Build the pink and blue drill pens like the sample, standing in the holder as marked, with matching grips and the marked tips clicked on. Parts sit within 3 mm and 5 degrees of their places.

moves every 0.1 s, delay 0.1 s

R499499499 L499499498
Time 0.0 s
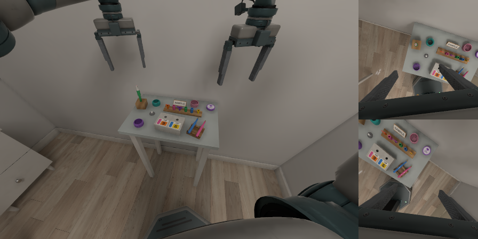C547 R558559355500600500597500523128e618479295 L445559387500600500597500523128e411506309

L498499498
L496499497 B501500498
L494499495500499500500 B501500496
L491500493 B502500493
L488500491500498500500 B502499492
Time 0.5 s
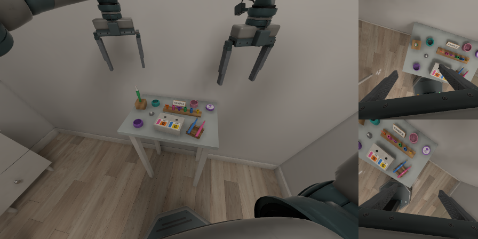C547 R558559355500600500597500523128e618479296 L444559386500600500597500523128e410505309

L484499489500497500500 B503499490
L482499487500497500500 B504499488
L479499485500496500500 B504499485
L476499483500496500500 B505499484
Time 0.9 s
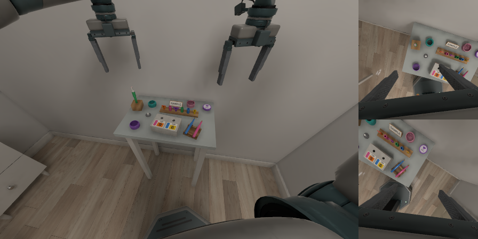C547 R558559355500600500597500523128e618479296 L438559383500600500596500526128e404505306

L474499481500495500500 B505499483
L472498479500495500500 B506499481
L470499477500495500500 B505498479
L469499475500495500500 B506498478
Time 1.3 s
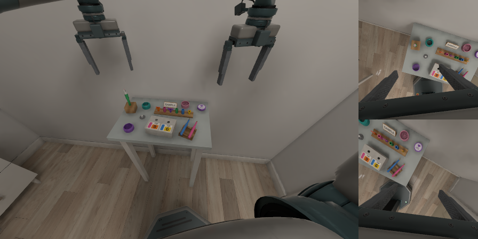C547 R558559355500600500597500523128e617479296 L431559378500600500595500531128e396504301

R500499498 L469499473500495500500e469497477 B506498478
L468499472500494499500e469497476 B507499477
L466499471500494499500 B507499476
L466499470500493499500 B507498475
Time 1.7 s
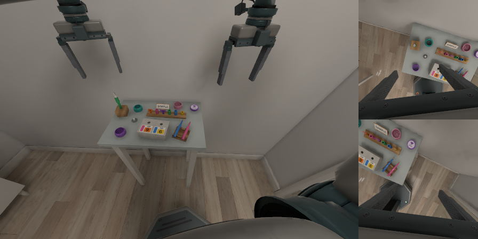C547 R558559355500600500597500523128e618479296 L420559369500600500593500537128e383502292

L465499469500493500500 B507498475
L467499468499493500500 B508498475
L468499467499494500500 B508498474
L467500466499494500500 B507498474
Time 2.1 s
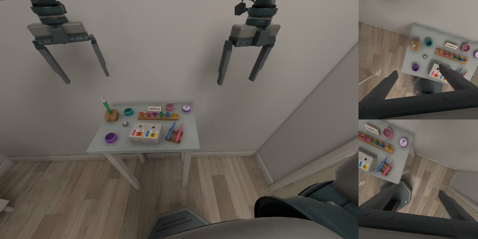C546 R558559355500600500597500523128e617479296 L410558361500600501590500544128e374503283

L469499466500494500500e474500469 B507498475
L470499466500494500500 B507499476
L471499467500494500500 B507499477
L473500468499494500500 B506499477
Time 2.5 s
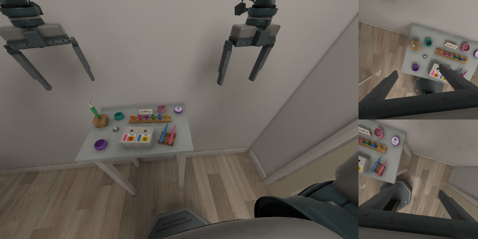C546 R558559355500600500597500523128e618479296 L399559349500600501587500550128e364503272

L474500468499494500500 B506498478
L477499470500494500500 B506498480
L479498471500495500500 B506498481
L480499473500495500500 B505499482
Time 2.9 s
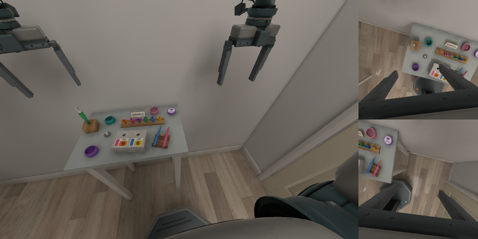C546 R558559355500600500597500523128e618479296 L392559341500600500583500555128e358505264

L482499475500496500500 B504499484
L484499477500496500500 B504499486
L486499479500497500500e491503483 B504499488
L489499482499497500500e493502485 B503500489
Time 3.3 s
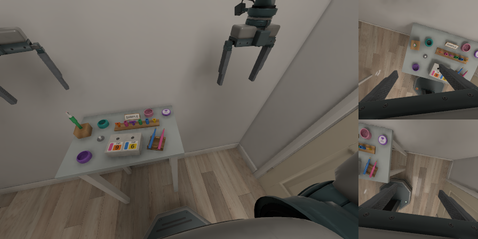C546 R558559355500600500597500523128e618479296 L386559334500600501581499559128e353507256

L491499485 B502500491
L493499488500498500500 B502499493
L495499491 B502499496
L497499495500499500500
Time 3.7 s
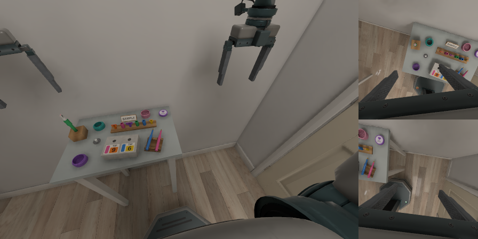C546 R558559355500600500597500523128e618479296 L383559329500600500579500561128e351508252

L499499497
hold
hold
hold
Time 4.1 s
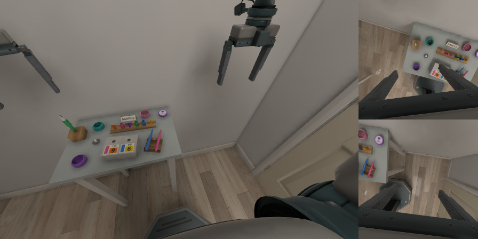C546 R558559355500600500597500523128e618479296 L383559328500600500579500561128e351508251

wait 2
R501499499
R503499499500501500500
R506498499501502501500
R509497499501504501500
R513496498501505502500
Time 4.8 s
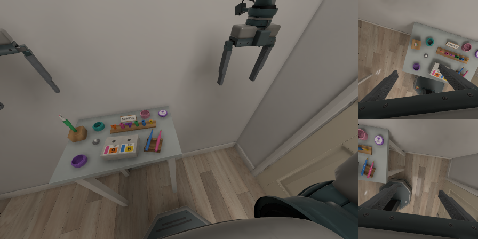C546 R559559355500600500598500522128e619479295 L383559328500600500579500561128e351508251

R516496498501506502500
R519496498502507502500e513503488
R522496498502508502500e514503486
R524495497502510503500e516504483
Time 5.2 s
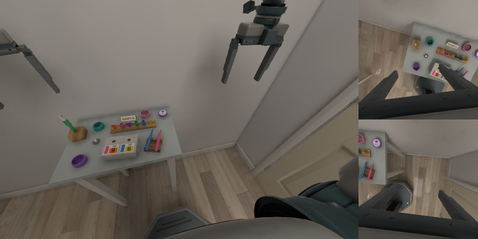C546 R564558355498600502599502515128e624480291 L383559328500600500579500561128e351508251

R526496496502511504500e519507482
R528497496502512504500e521509481
R530498495502512505500e524512480
R531499494502513505500e525514479
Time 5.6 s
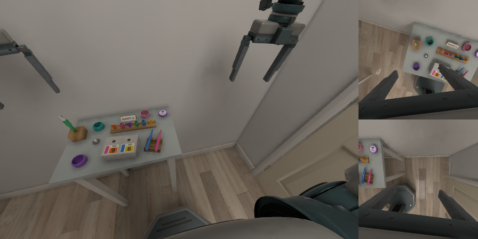C546 R572557355494600505600506503128e631483284 L383559329500600500579500561128e351508251

R532500493501513506500e527517477
R531502492501514507500e527520477
R531504492501515508500e527523477
R529507491500515509500e528526477
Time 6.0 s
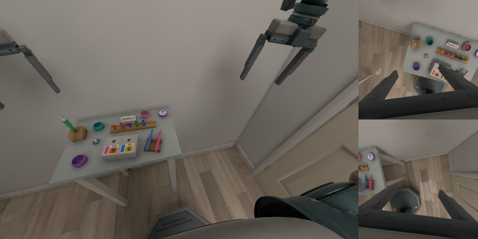C546 R582557353487599508598514489128e640490276 L383559329500600500579500561128e350508252

R527510490500515509500
R524513490499514510500
R521515490499514510500
R518517491498513511500
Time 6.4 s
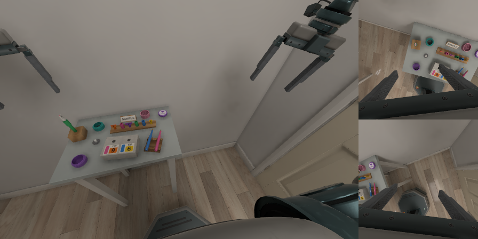C546 R589560350479597510594523475128e647497270 L383559329500600500579500561128e350508252

R513519492498513512500
R508521492497512512500
R502523493497511513500e520546494
R497524494496509512500e518548499
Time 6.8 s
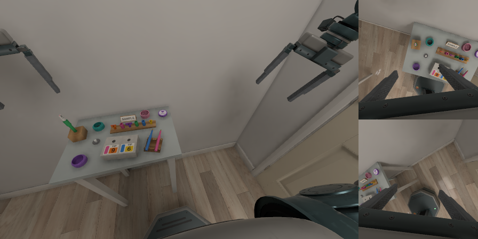C546 R594566348468594512585534461128e655511265 L383559329500600500579500561128e350508252

R491525496495508513500e516552504
R485525497495507512500e512550509
R479524499495506512500e509551514
R473522499495504512500e507551516
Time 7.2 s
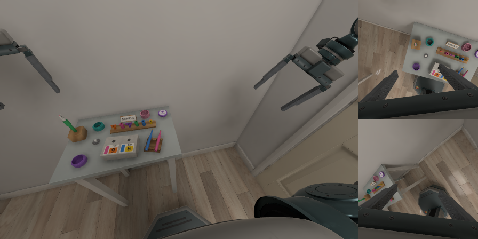C546 R591575347455588512574545450128e662530265 L383559329500600500579500561128e350508252

R468523500494501511500e503553525
R464525499494497509500e500553531
R460526499494494507500
R455525498494492505500e490550544
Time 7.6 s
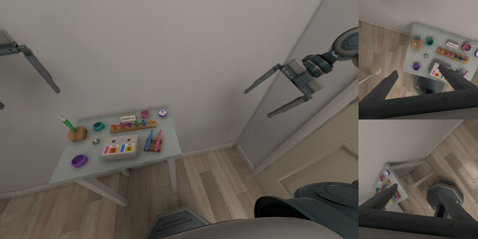C546 R583582347445583508568550446128e663542270 L383559329500600500579500561128e350508252

R452522498495490503500e485544548 Le501499501
R449519498496489502500e481538550
R447515497497487500500e476531554
R444512496498486499500e472525556
